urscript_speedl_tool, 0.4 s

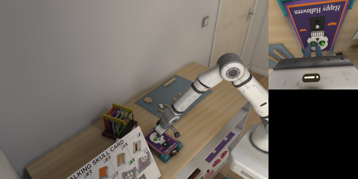R 96 998 887, -23 94 25, -73 0 -68, 14. Base. Camera 1049, -3 59 80, 100 5 0

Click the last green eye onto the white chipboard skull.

speedl(in_tool([-0.009, -0.002, -0.024, 0.00, 0.00, 0.00]), a=5)
rq_move(254)
set_base([0.000, 0.000, 0.000])
